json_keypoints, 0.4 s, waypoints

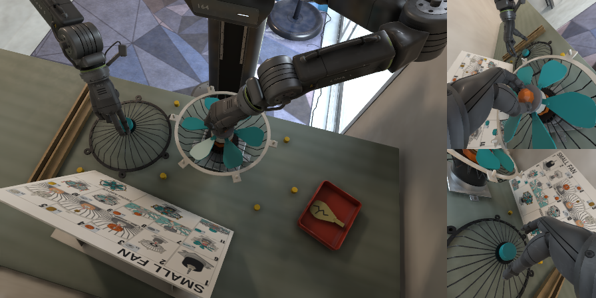R 480 -192 101, 0 0 -100, 81 58 0, 81, tips 13 -11 103, 20 88 105, 6 90 105, -8 34 55, -18 33 50. L 465 85 160, 0 2 -100, -27 96 2, 23, tips 13 -23 104, 20 -59 105, 5 -57 104, -9 -35 47, -18 -34 43. Base. Camera 793 145 732, -42 -7 -90, -25 97 4
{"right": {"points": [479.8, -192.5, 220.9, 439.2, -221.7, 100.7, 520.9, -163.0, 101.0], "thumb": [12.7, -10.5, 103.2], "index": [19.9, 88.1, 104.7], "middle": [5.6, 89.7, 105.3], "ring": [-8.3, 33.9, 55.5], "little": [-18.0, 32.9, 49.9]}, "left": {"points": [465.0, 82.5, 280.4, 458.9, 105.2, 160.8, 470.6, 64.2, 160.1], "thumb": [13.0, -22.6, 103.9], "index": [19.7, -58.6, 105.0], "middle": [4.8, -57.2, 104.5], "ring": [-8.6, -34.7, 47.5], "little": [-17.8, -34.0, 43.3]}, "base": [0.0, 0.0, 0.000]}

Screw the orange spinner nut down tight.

{"right": {"points": [480.1, -192.9, 220.5, 439.5, -222.2, 100.4, 521.2, -163.5, 100.7], "thumb": [12.7, -9.9, 103.1], "index": [19.6, 88.7, 104.3], "middle": [5.6, 90.0, 104.6], "ring": [-8.3, 33.8, 54.9], "little": [-17.8, 32.9, 50.0]}, "left": {"points": [462.9, 82.4, 281.8, 469.2, 103.6, 161.9, 458.5, 62.1, 161.6], "thumb": [12.8, -21.4, 104.0], "index": [19.6, -59.7, 105.0], "middle": [4.8, -58.2, 104.6], "ring": [-8.6, -33.9, 47.5], "little": [-17.4, -34.0, 43.3]}, "base": [-0.2, 0.0, 0.001]}
